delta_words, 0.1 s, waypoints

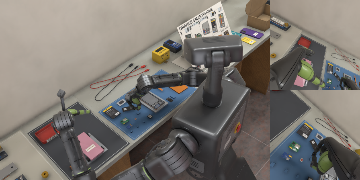R -92 1107 1113, 8 99 -10, -68 13 73, 4, tips 18 33 107, 18 58 108, 7 44 65, -10 41 58, -22 41 52. L -323 920 917, 47 56 68, 88 -38 -29, 96, tips 15 12 123, 21 -106 124, 4 -106 125, -13 -107 122, -28 -104 102. Base. Camera 1148, -5 66 75, 100 8 0

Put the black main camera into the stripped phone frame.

R right 12 down 6 away 86 tipright 1 close 4t500504498i501495498m500500500r501500501l501499501 L right 0 B500500500
